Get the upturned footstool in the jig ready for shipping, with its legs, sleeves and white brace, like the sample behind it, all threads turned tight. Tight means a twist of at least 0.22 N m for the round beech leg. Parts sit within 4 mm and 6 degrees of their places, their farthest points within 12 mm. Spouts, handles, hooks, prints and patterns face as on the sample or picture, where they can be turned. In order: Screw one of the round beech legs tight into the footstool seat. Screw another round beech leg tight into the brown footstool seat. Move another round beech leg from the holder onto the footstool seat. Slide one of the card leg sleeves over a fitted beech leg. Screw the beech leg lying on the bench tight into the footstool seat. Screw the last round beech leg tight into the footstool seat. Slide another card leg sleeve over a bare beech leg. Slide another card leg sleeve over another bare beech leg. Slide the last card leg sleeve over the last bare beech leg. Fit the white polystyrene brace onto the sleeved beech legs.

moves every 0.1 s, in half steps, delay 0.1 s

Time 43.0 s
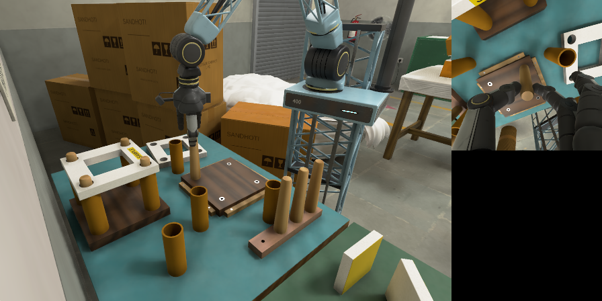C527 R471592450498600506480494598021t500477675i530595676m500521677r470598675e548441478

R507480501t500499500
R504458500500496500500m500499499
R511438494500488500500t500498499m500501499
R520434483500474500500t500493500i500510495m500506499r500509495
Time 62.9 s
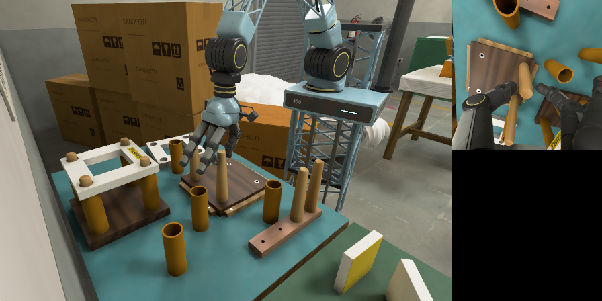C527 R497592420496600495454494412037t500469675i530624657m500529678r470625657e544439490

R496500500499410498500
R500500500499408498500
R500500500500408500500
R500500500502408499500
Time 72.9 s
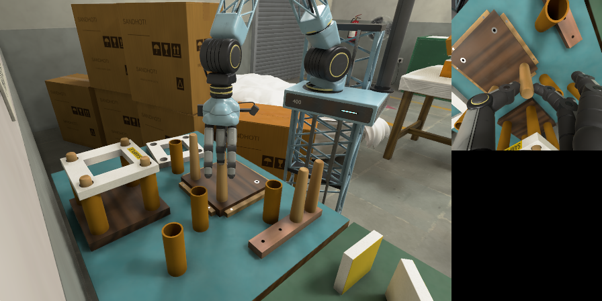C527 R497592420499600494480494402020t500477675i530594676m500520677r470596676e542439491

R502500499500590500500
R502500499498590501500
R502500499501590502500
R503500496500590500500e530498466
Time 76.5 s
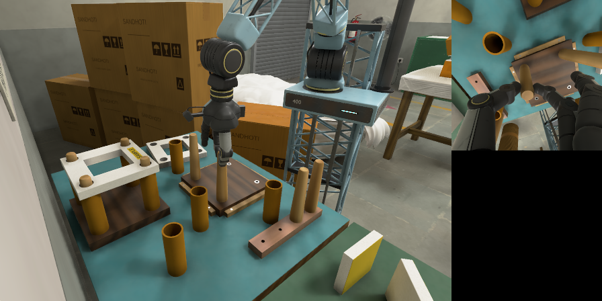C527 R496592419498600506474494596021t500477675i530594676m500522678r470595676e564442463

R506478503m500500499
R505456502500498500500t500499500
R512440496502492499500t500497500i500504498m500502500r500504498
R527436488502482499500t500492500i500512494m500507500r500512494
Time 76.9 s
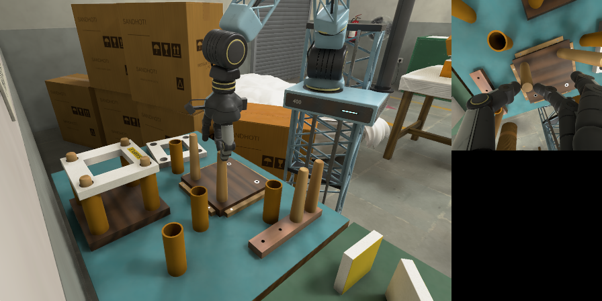C527 R497586419497600506472494596024t500476675i530594676m500523677r470595676e567439466

R558458476502464499500t500493501i500516491r500517490
R586486466500448500500i500520488m500505501r500516490
R602504458500438500500t500497501r500515490
R608506457502434499500i500510494r500512490
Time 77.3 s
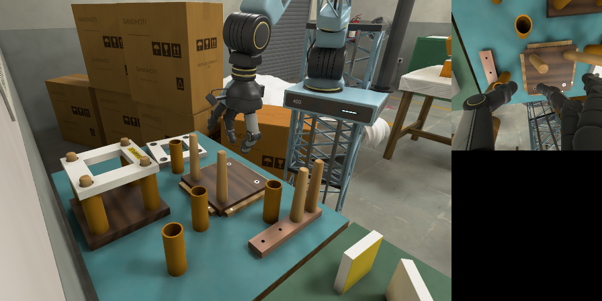C527 R511578414496600505445493583038t500469676i530614665m500530678r470613666e574434472

R609506454502434499500i500508494r500509493
R610508456501436497500t500499500
R608508457499436498500i500503497
R603508459499440498500i500503497
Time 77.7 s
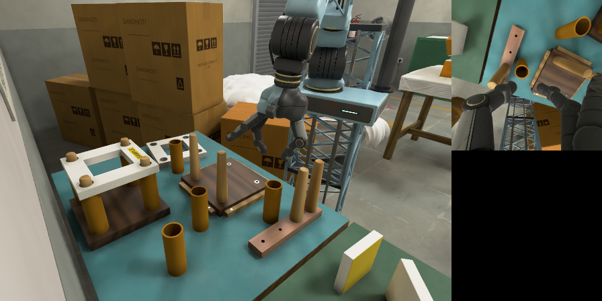C527 R535580404494600504412493547040t500468676i530622660m500531678r470624657e581432474

R580506467499454498500i500504496
R556504477499470498500
R527502490499486498500
R508500498
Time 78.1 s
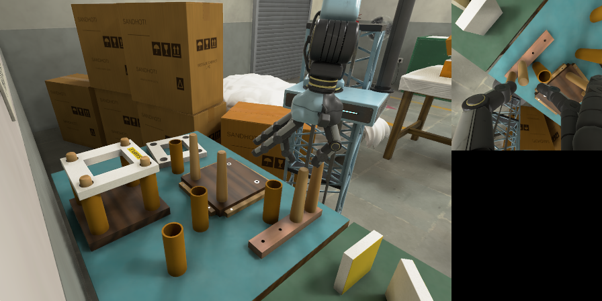C527 R551581398493600501402493517040t500467676i530622660m500531678r470624657e586431474

hold
hold
R501514502
R500530504
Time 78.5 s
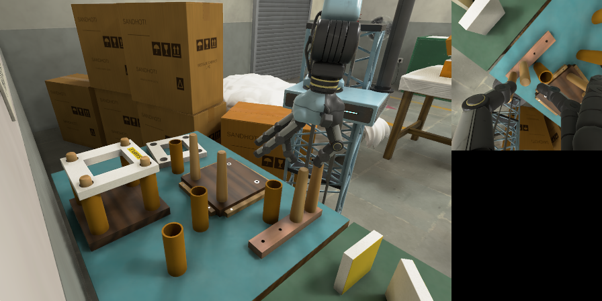C527 R551581398494600501402494517040t500467676i530622660m500531678r470624657e586431474

R499542503500498500500
R500544500t500502500i500503497m500498500
R500536500t500505500m500494500
R500526500t500509500m500491500
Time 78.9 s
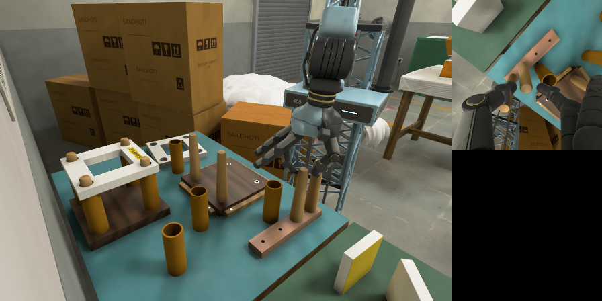C527 R551590398494600501402494516038t500468676i530621660m500530678r470624657e584434468

R501514502t500511500m500489500
R501504502t500503499i500503497m500496498
Rt500506498i500501499m500489496r500497502
Rt500511495i500497502m500481492r500494505
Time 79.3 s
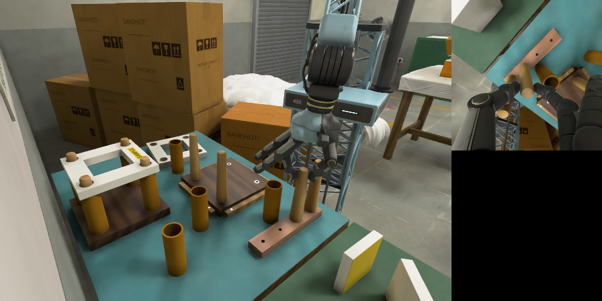C527 R551593398494600501402494516024t500475676i530620661m500523678r470624657e583435466

Rt500514495i500494505m500479492r500493506
Rt500514495i500494505r500492506
R500496500i500495503m500480492r500492506
R500482500i500496503r500492506
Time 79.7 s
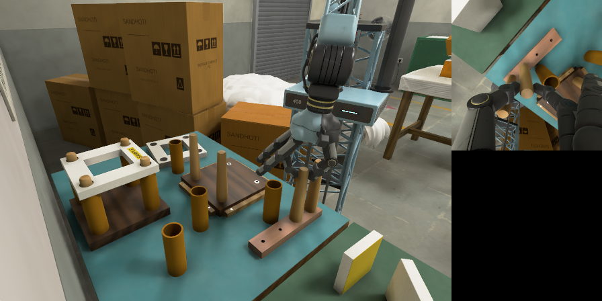C527 R551593398494600501402494516021t500476675i530612667m500521677r470615665e583435466

R499466503500498500500i500496503r500492505
R496448514500488500500i500495503r500492505
R492440524500472500500i500498501r500493504
R489456544500452500500r500493504
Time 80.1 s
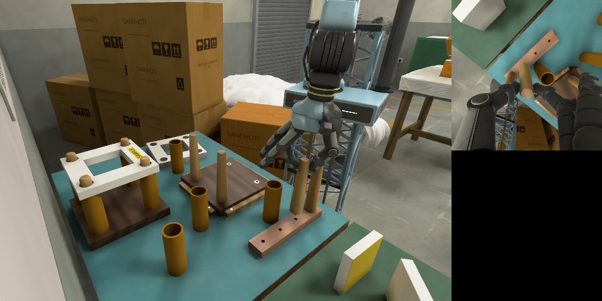C527 R551585400493600500401493510021t500476675i530606671m500521677r470606671e584432472

R484480560502436499500i500498501r500494503
R482492564502428499500i500496502r500495502
R479494559500430500500i500495503r500496502
R477496555500434500500i500496502r500496502
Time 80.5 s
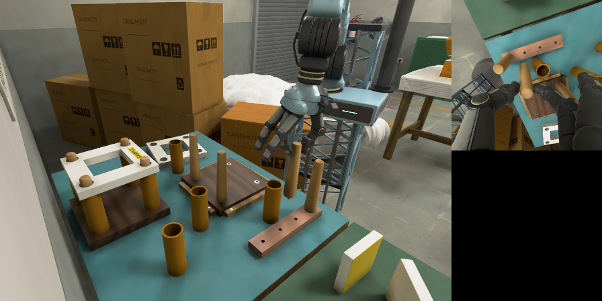C527 R547580412494600498407493463021t500476675i530604672m500521677r470598675e583427485

R473498552502436499500i500496502
R472498551502438499500
R472498549502438499500i500497501
R471498547500438500500
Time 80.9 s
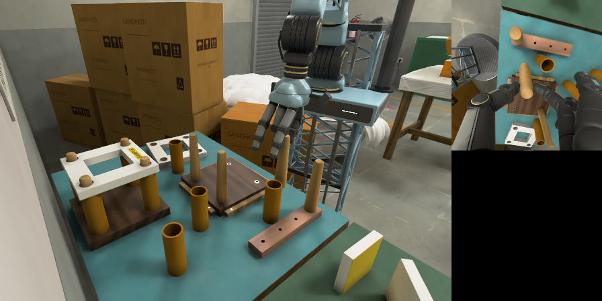C527 R541580424496600495440494420021t500476675i530599675m500521677r470595676e580424495

R467498545500438500500i500497501r500499500
R464498544502438499500i500497501
R464498544502438499500
R466498543500438500500
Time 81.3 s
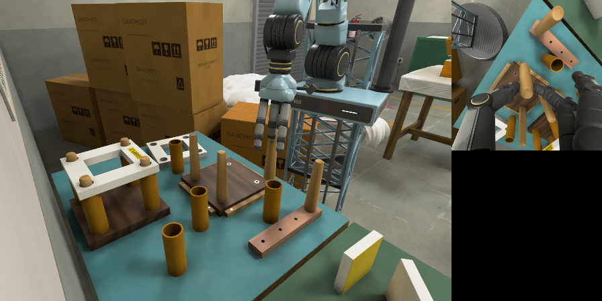C527 R534579434499600494482494402021t500476675i530595676m500521677r470594676e577423501

R466498543500438500500
R464498544500440500500
R463498542500438500500
R463498542501436502500e478500523
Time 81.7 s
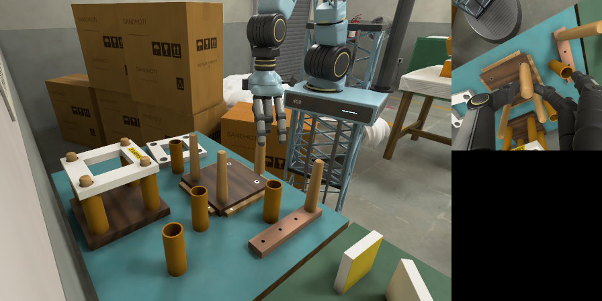C527 R526579443502600494528494404021t500476675i530595676m500521677r470594676e574423506

R464498544501436502500e478502523
R461498546500434500500e481502519
R461498546502434499500
R461498546502434499500
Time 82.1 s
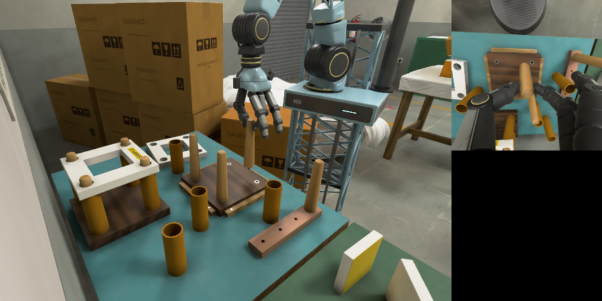C527 R518579453505600496570494429021t500476675i530595676m500521677r470594676e570423510

R461498546500432500500
R458498549500428500500
R456498550501428502500
R460498548501434502500
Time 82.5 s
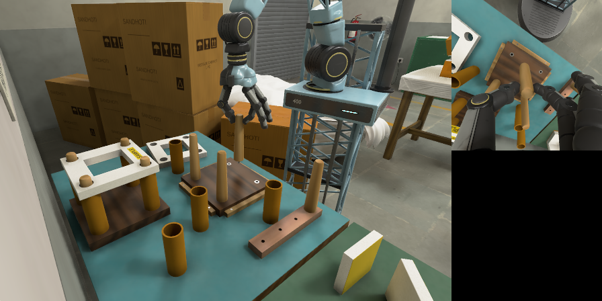C527 R510578462506600498595493468021t500476675i530595676m500521677r470594676e566424513

R464498544500448500500
R474498532500466500500
R487500514
hold
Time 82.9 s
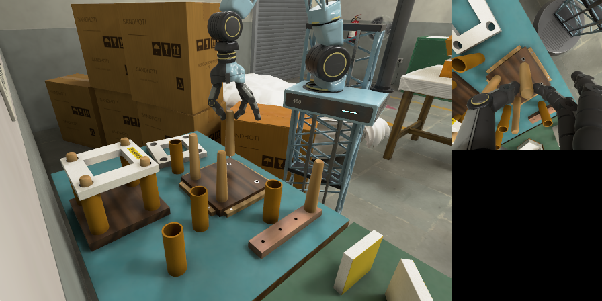C527 R503578470507600500600493501021t500476675i530595676m500521677r470594676e563425517

R502498499
hold
hold
R500500500500498500500
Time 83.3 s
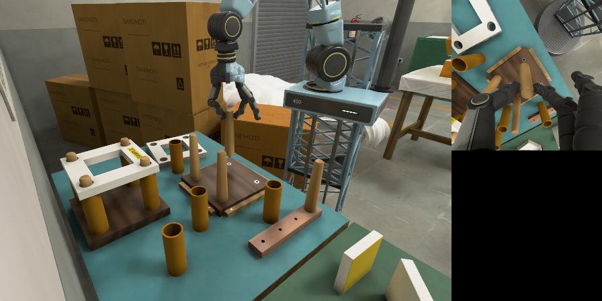C527 R503578470506600500600494501021t500476675i530595676m500521677r470594676e563425517

hold
hold
R500512513
R499524523
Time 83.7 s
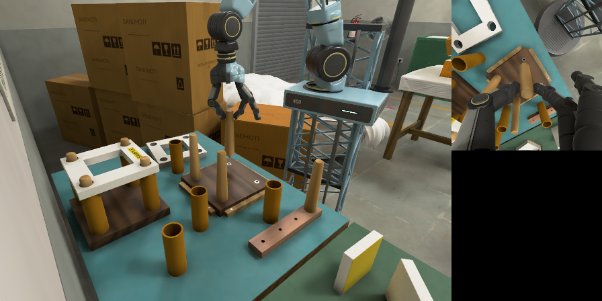C527 R503579471506600500600494502021t500476675i530595676m500521677r470594676e562425517

R500534525
R500536521
R499530512
R500522504
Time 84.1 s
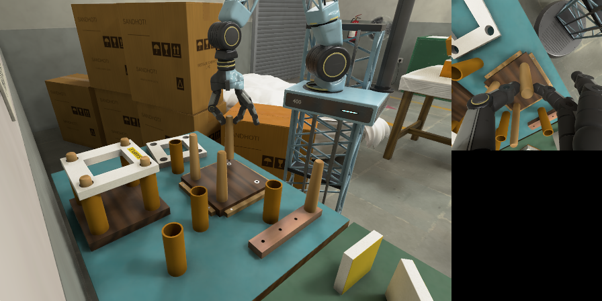C527 R503586475507600500600493502021t500476675i530595676m500521677r470594676e557427517

R500516500
R502516499
R500516500
R500520500
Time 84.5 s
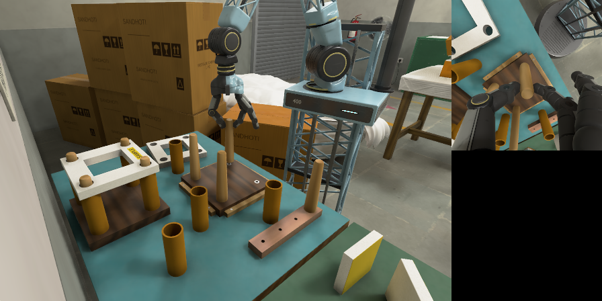C527 R503589475506600500600494502021t500477675i530595676m500521677r470594676e555428516

hold
R500516500
hold
hold
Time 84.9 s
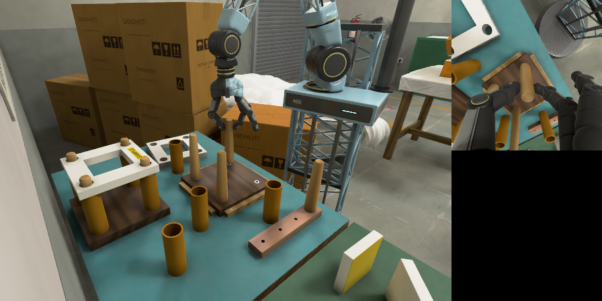C527 R503591475506600500600494502021t500477675i530595676m500522677r470594676e553428516

R501504502500520500500
R503500501500544500500t500511497m500482494
R504500503500568500500t500510497m500483495
R503502501500588500500t500509497m500484495
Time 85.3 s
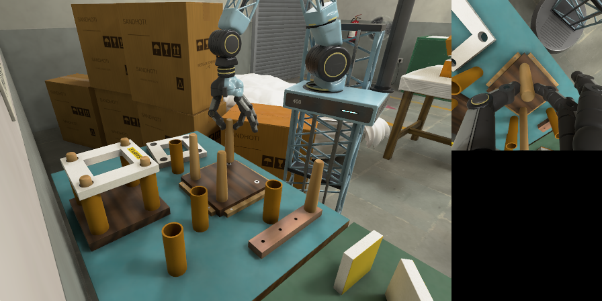C527 R503590475506600499598494480022t500476675i530595676m500522677r470594676e555428515

R502502499500596500500m500485495
R502502499500596500500
R502502499500596500500t500508497
R502502499500594500500t500508498
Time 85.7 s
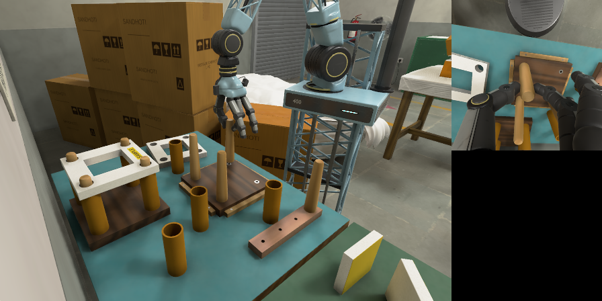C527 R503590475503600495555494416022t500476675i530595676m500522677r470594676e559427512

R502502499500592500500m500486496
R502502499500590500500
R502502499500586500500
R502504499500584500500
